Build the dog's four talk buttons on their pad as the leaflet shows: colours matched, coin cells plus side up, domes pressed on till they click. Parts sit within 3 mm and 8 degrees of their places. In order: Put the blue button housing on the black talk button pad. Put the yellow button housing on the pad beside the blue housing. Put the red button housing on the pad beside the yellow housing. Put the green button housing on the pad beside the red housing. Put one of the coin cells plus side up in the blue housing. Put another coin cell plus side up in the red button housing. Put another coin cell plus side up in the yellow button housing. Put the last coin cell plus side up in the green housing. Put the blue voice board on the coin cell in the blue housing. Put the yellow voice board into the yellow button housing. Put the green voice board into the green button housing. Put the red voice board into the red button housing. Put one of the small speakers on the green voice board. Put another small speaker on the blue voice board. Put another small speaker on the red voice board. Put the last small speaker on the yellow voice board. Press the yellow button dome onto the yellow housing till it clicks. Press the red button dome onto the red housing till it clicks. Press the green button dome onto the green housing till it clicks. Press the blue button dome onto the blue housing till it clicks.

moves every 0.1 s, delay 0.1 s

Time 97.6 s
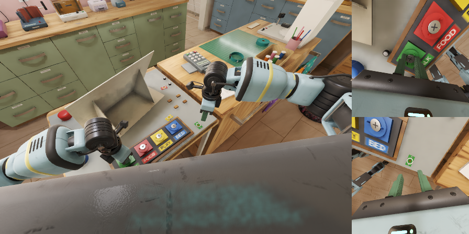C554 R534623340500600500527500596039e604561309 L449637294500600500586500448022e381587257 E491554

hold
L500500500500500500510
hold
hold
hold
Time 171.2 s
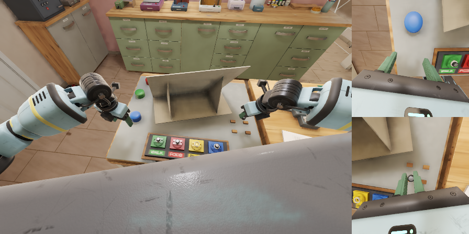C554 R575623337493594534597500523017e639554273 L438624332503600506594500465069e385575272 E491554

R455501472e488510521 L459497511496501502500
R454501477 L467498509497501502500
R452501479 L477499506497501502500
R452501479 L485499504
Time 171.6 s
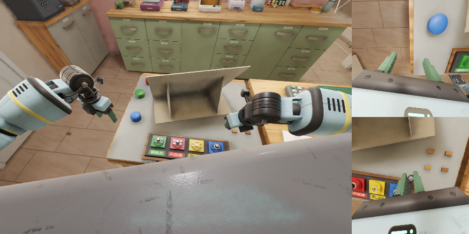C554 R554623326493594533597500523017e631561285 L423623336500600501593500464069e382571270 E491554

R452501480 L493500502
R452502480e461521533 L498500500500500500500
R455504481e459519530
R460505484
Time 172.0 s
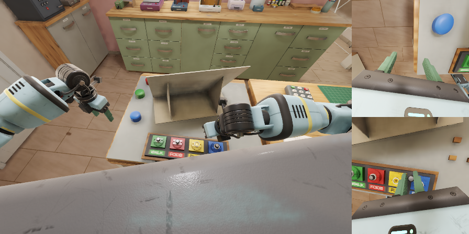C554 R533624317493594534597499523017e615570299 L421623337500600500593500463069e381571270 E491554

R471510488 L500501500
R483512493
R493509497
R498504500
